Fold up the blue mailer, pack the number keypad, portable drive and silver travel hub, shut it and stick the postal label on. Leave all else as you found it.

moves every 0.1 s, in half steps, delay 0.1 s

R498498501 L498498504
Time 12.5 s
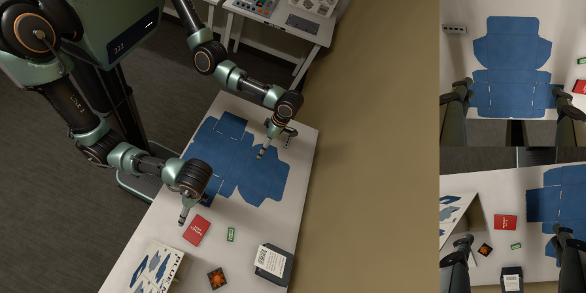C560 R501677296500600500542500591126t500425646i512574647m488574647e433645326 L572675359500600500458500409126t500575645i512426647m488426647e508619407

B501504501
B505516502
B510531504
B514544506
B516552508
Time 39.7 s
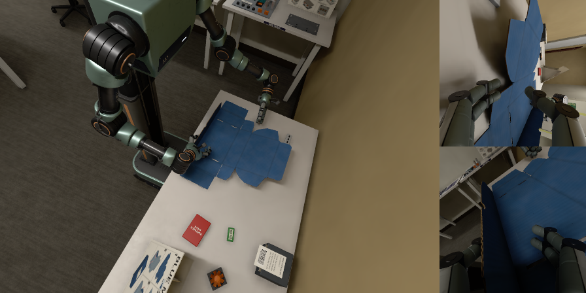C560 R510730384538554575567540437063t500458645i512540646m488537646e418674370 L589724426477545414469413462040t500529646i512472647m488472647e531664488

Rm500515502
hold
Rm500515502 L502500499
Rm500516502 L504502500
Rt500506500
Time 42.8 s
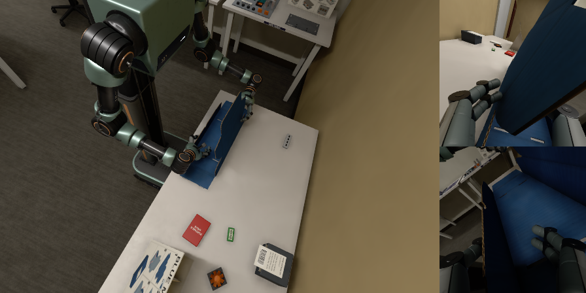C560 R510730384538554575567540438062t500460645i512540646m488538646e419674369 L558711417462525411410468529038t500529646i512472647m488476646e506674494

L581524457539472567500
Rt500505500 L570534461537468564500m500501500
L560542465538464561500m500499500
Rm500535497 L554546469538462557500m500496501
L533532481526474536500m500495501
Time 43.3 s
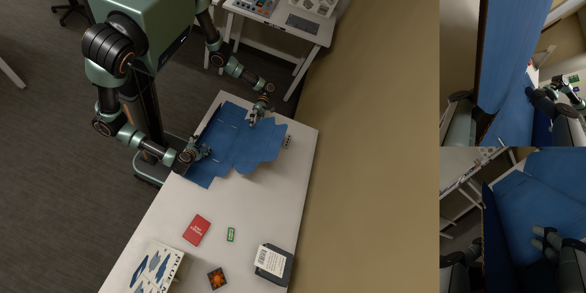C560 R510730384537554575567540438063t500459646i512540646m488538646e419674369 L579721406471536411449416483038t500529646i512472647m488477646e527667478

Rt500504499m500536497 L515512494
hold
hold
Lm500499500
L502502499
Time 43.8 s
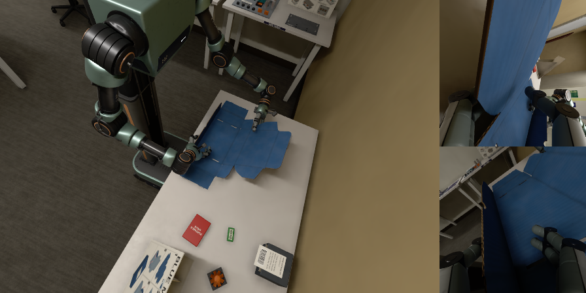C560 R510730384537554575567540438063t500459645i512540646m488538646e419674369 L580723405473538412455414477039t500529646i512472647m488473646e528666477

L503504498
Rt500504500m500537496
hold
hold
R500522500502498503500t500502500i500502500m500539496 L517502534494504494500
L529502569487508486500
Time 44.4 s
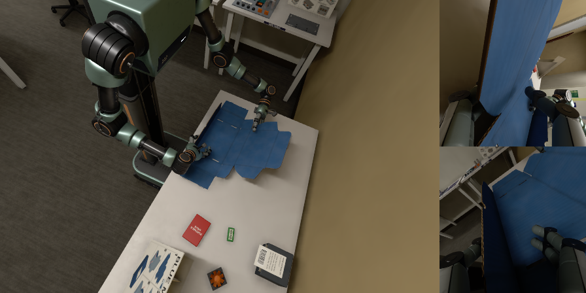C560 R510730384537554576567540438063t500459646i512540646m488538646e419674369 L580723406473538412454414477040t500529646i512472647m488472646e530665477

R500522500500498504500 L518512578481516467500
Rm500539495 L493526567476528447500
Rt500502499 L475536556483546431500
L466534548491556424500
L462514534495536452500
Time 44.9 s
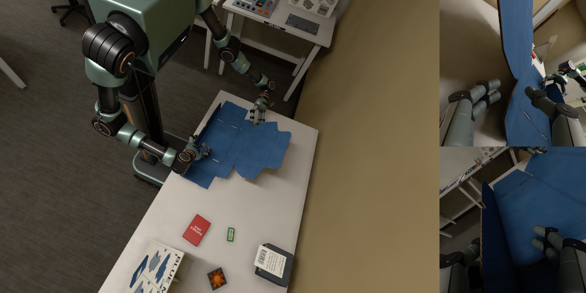C560 R509730385537554576569539438066t500458645i512541646m488539645e419674369 L580728424465538414419442508040t500529646i512472647m488472646e536661483

Rt500502500 L460490523497512483500
L459474517495500499500
L455462503494498501500
L447450485492496502500
L444452459i500503499
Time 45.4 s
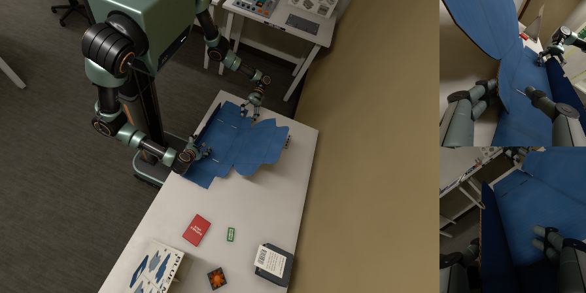C560 R509730385537554576569539439066t500457645i512541646m488539645e419674369 L568723429462540416413454518041t500529646i512470647m488472646e516671495

Rm500538496 L449464440
L462486427
L479506433i500503500
Rm500537496 L502506483
L525498546
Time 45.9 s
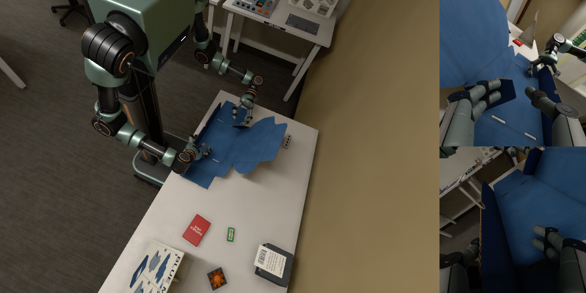C560 R509730385537554576569539439066t500457645i512541646m488540645e419674369 L557718415463538415413454518039t500529646i512473646m488472646e507674490

L543508577
Rt500503500 L552522576i500499500
L530510587i500498500
Rt500503501m500536497 L499486600499502498500
L468476576489514474500
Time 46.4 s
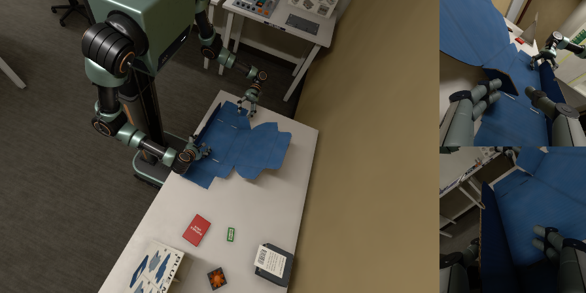C560 R510730385537554576569539439066t500457645i512541646m488539645e419674369 L565719436463537415413455518039t500529646i512473646m488472646e513670504

L454476543478530443500
Rm500536497 L447480517471538427500
L447482508469542419500
L447482505468544417500
Rt500503499m500535497 L448480507468544417500
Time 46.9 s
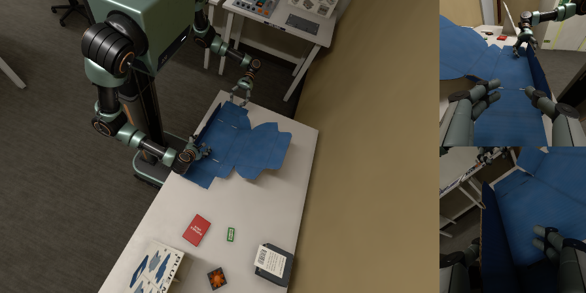C560 R509730385537554576569539439066t500457646i512541646m488540645e419674369 L551713446461542418414516549040t500529646i512472646m488472646e500667518

L448480507469544419500
L447484508468542421500
L440510508477532441500
Rm500534497 L441540507488518468500
L460562495
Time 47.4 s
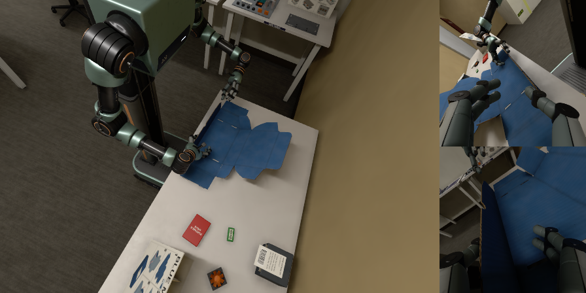C560 R509730385537554576569539439066t500458646i512541646m488540645e419674369 L535712448462547420464572560040t500529646i512472646m488472646e488663528

L491568484
L531546470500500500500
Rt500502499 L564518458
L565504441500502500500
L547500426500506500500
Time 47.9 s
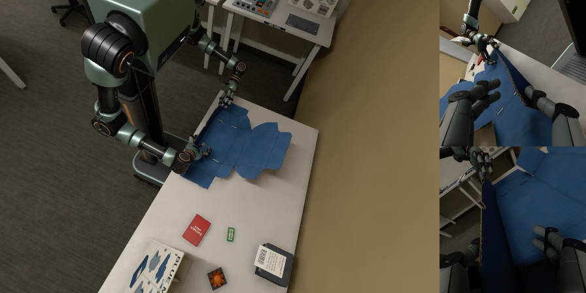C560 R509730385537554575569538438066t500458645i512541646m488540645e419674369 L539723442462546420468574559040t500529646i512472646m488472646e492671512

Rt500502500 L517498418499512494500
L490498416497520490500
Rm500533497 L463498424493528488500
L446498439492530486500
Rm500533498 L436500461493526488500t500499499
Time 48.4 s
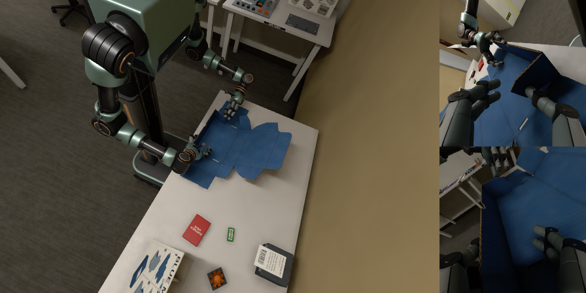C560 R510730385537554575569539438066t500457645i512541646m488540645e419674369 L537722422452546426484579560040t500530646i512472646m488472646e493676491

L436500482493522492500
Rt500503500 L460500495495514496500
Rt500503501m500533498 L487500498
hold
hold
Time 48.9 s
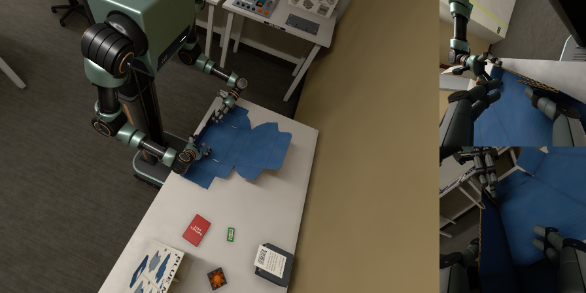C560 R510730385537554576569538439067t500456646i512541646m488540646e419674369 L525722418445547431497582558039t500529645i512472646m488472646e487677488

Lt500500501
hold
hold
Rt500504499 Lt500501500
Rm500532498 Lt500501500
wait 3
Lt500502500
hold
Rt500505499
L507500500501498502500t500502501
Rt500505500 L542502508506486506500
L580504523509474511500
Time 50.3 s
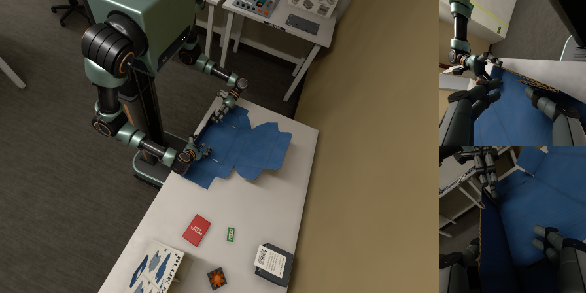C560 R510730385537554576569538439066t500457645i512541646m488540646e419674369 L526722418445546431496582558040t500529645i512472646m488472646e487677488

L587504549509466516500
L571502574510466513500t500499499
L532492586514490485500
L500482588521518453500
L483476586527536435500
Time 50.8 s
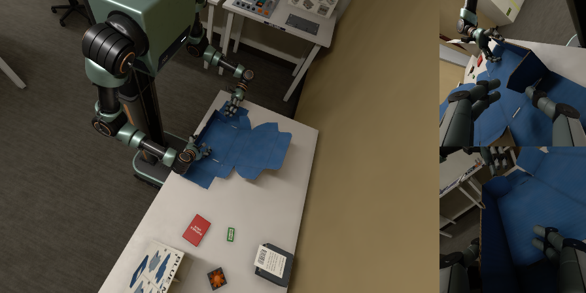C560 R510730385537554575569539438066t500457645i512541646m488539646e419674369 L542722436460555427485575565040t500529645i512472646m488472646e493672509

L481476586527542431500
L497492585519532449500
L517514580510518473500
L533530580505508488500
L540536576
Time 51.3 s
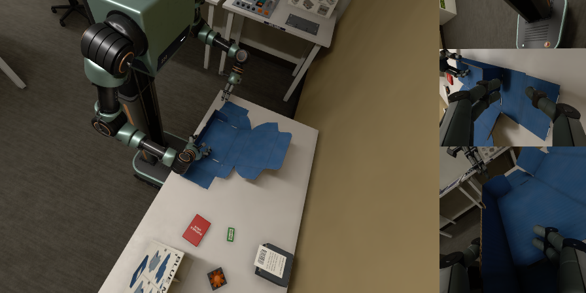C560 R509730385537554576569538439066t500458646i512541646m488540646e419674369 L541720457474581447533559574040t500529645i512472646m488472646e489662529

Rt500503500 L528526548
hold
hold
L502500496
Rt500503500m500518501
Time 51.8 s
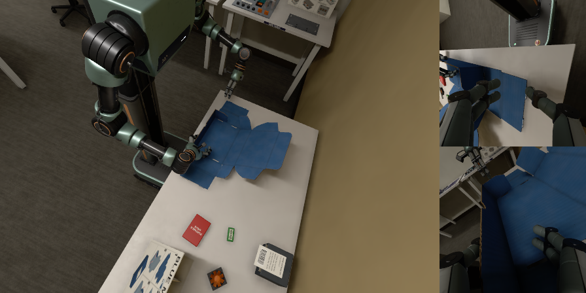C560 R510730385537554575569539438066t500458646i512541646m488540646e419674369 L546725468475582448535558574040t500529645i512472646m488472646e493657535

R501524497502502508500i500499500m500514501 L505512493
R502524496503504510500 L504524486
R501522497 L503532485
Rt500505499m500518502 L500534488
R497520499504500507500m500519502 L495522484
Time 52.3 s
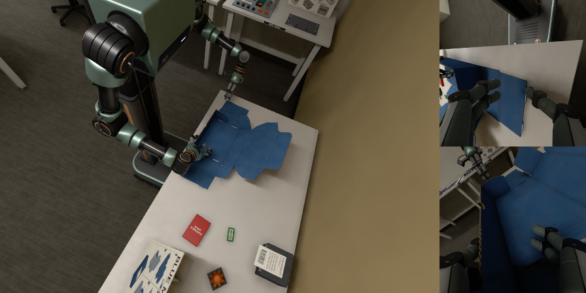C560 R510730384538554575567540438065t500456646i512541646m488536645e419674369 L546730466475582448535558574040t500529645i512472646m488472646e492662529

Rt500506499m500520502 L491506477
Rt500506500m500521502 L492494479
Rt500507500m500521502 L493482483t500502501
Rm500522502 L494472485t500499501
Rm500523502 L495462484t500496500
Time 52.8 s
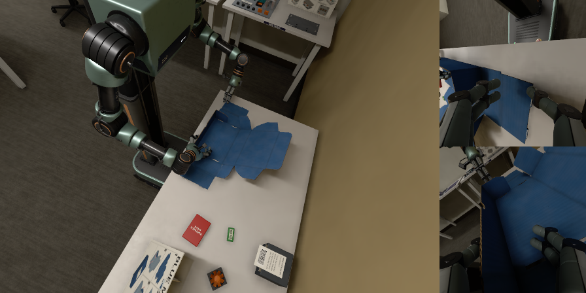C560 R510730384538554575567540438064t500457645i512541646m488537646e419674369 L545730463476582448536557574044t500533646i512472646m488472646e490663527

Rm500524501 L493458481t500493500
R498522501t500507499 L491460477t500490499
Rm500525501 L487464470t500489499
L486466464t500487498
Rm500526500 L483470459t500486498
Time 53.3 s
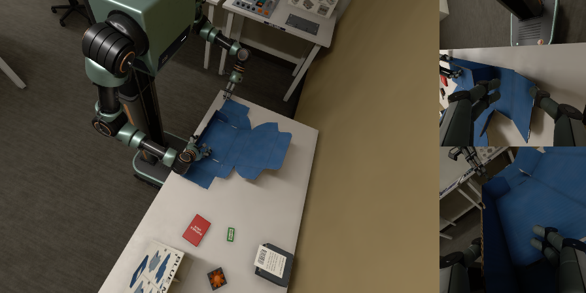C560 R510730384538554575567540437063t500459645i512541646m488537646e419674369 L543719459476583449536556575047t500536647i512472646m488472646e490661530

Rt500506500m500527500 L483478459t500492498i500494500m500494500
L502494492495496507500t500500499i500490500m500490500
Rm500528500 L526508533495490515500t500507500
L551514544490466538500t500509501m500494500
Rm500529499 L562518531484440563500t500508501
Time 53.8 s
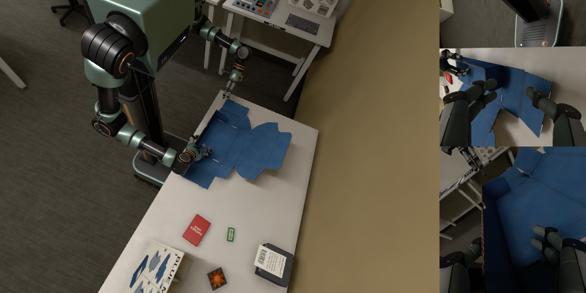C560 R510730384538554575567540438063t500459646i512541646m488537646e419674369 L544716459473580446527560575051t500532645i512464646m488464646e495659533

L565522520482426576500
Rm500529499 L565522515484424579500t500503500
Rm500530499 L562522515483424577500
Rt500505499 L560524516483424577500t500501500
L558524517484424576500
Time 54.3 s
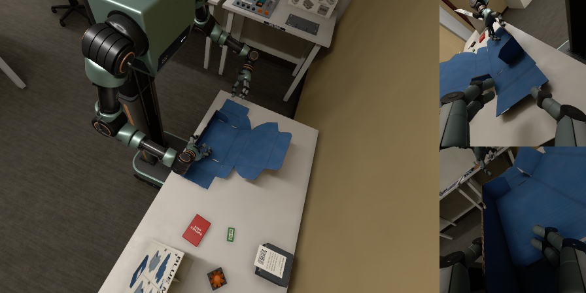C560 R510730384538554575567540438063t500459646i512541646m488538646e419674369 L561721464476547415435557550059t500539645i512462646m488462646e505662526

Rm500531499 L559524514485428574500
L557534499488446555500
L553546483493468532500
Rm500531498 L541552476497484515500
Rm500532498 L527552479
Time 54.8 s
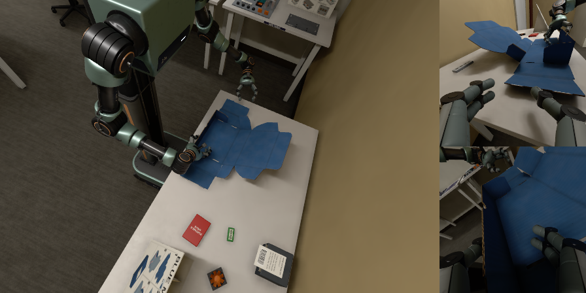C560 R510730384538554575567540437063t500459645i512541646m488538646e419674369 L574728465500531405402519506060t500539645i512462646m488462646e510665518

Rt500504500 L514534487
Rm500533498 L506514494
hold
hold
R502524499 L494500482503502501500t500501500i500499500m500499500
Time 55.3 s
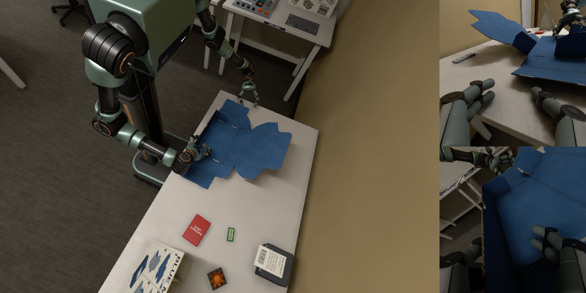C560 R510730384538554575567540438063t500459646i512541646m488538646e419674369 L578735462502531405401517504060t500539645i512462646m488462646e517666510

R505524497m500534497 L488500468t500502500i500498500m500498500
L487502461501502502500
L488498463t500504500i500496500m500496500
Rt500505499 L494470466501504502500t500503500
Rm500536497 L497444474500508504500t500504500i500496500m500496500
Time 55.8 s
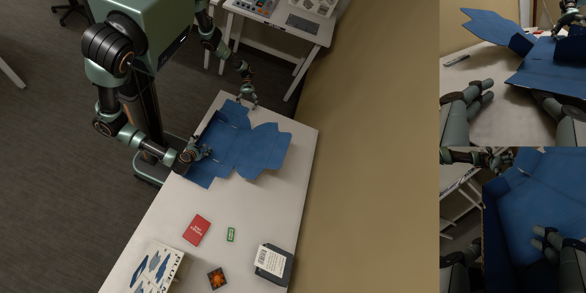C560 R510730384538554576567541438063t500459646i512541646m488537646e419674369 L574734454500532405401516506065t500542646i512460646m488459646e511668511

L496436465501508518500t500503500
L491444452503508533500t500504500i500496500m500496500
L488456447503508537500t500505500
Rm500536497 L488466444501508537500t500506500i500496500m500496500
L489478449500506532500t500508500i500496500m500496500
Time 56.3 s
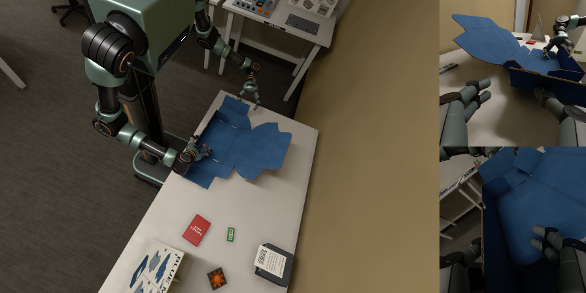C560 R510730384538554575567540438063t500459645i512541646m488537646e419674369 L572720445487532406401497513073t500545645i512455646m488455646e509668512

Rm500537497 L489484453501506530500t500507500i500496500
L494492462501504522500t500509499i500495500m500495500
L500500472504500514500
Rt500505500 L502502480506500510500t500508499i500495500m500495500
Rm500538496 L501504481506500510500t500505500i500497500m500497500
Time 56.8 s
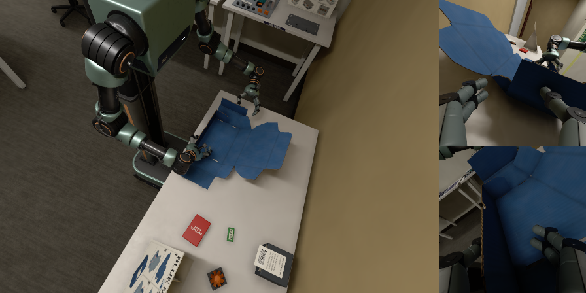C560 R510730384538554575567541438063t500459645i512541646m488537646e419674369 L568716434476530408405473516090t500556645i512449647m488449647e511670504

L501504478506500510500t500507500i500495500m500495500
L502504480506500510500t500504500i500497500m500497500
L502504480505500509500t500506499i500494500m500494500
L501504478505500509500t500503500i500497500m500497500
L501504478506500510500t500505500i500494500m500494500
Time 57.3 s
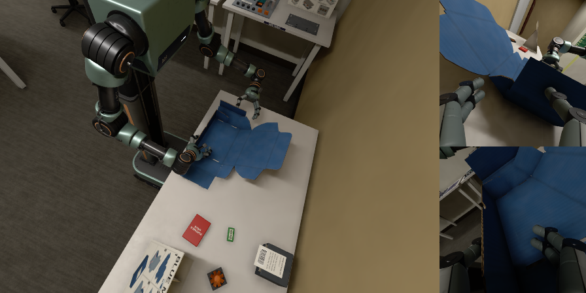C560 R510730384538554576567541438063t500459646i512541646m488537645e419674369 L568717430472532409408464515105t500564644i512443647m488443647e512671499

Rm500538496 L501504478509500511500t500503500i500497500m500497500
L500508477513504514500t500506500i500494500m500494500
L499510475515510514500t500504500i500496500m500496500
L499512475518512515500t500505500i500494500m500494500
L498512473518514515500t500502500
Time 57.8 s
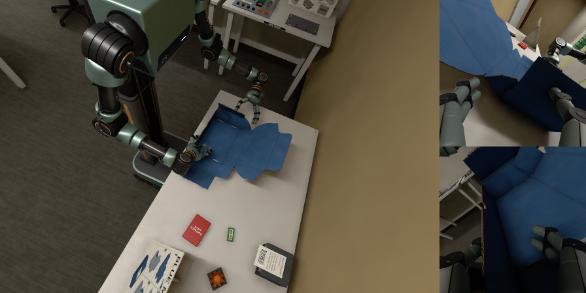C560 R510730384538554576567541438063t500459646i512541646m488538645e419674369 L567718425465536414413453515117t500571644i512436647m488437647e515671494

L498512473518514515500t500502500i500495500m500495500
L498512473517514513500t500500501
L498512476507518512500t500498501
L498510476497522511500t500496502
L497508474493524509500
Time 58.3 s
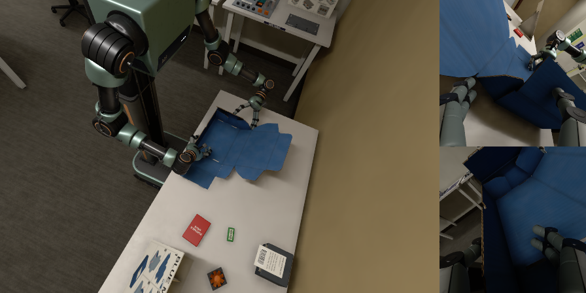C560 R510730384538554576567541438063t500459646i512541646m488538645e419674369 L565721419448541425423440520126t500575644i512430647m488430647e525668482

L496506477492520507500t500494502m500501500
L494502485491510505500t500487504i500509503m500507502
L494498494492500502500t500479504i500516504m500515503
R499522498 L495498499493496500500t500470504i500524505m500521504
L496500500493494500500m500517503
